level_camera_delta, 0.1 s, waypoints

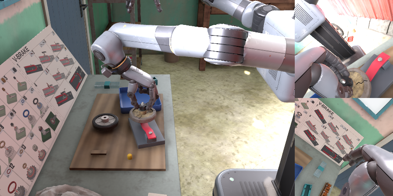R -15 250 1146, 0 100 0, -100 0 3, 96, tips 17 -13 122, 29 106 123, 6 107 125, -18 107 121. L -22 482 802, 0 100 0, -100 0 -4, 20, tips 16 -27 124, 25 -63 125, 6 -64 124, -13 -40 64. Camera 581, -1 49 87, 100 1 0

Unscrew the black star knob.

R500499499500499500500 L501500499500400500485t502484496i499509498m500506498r500500496
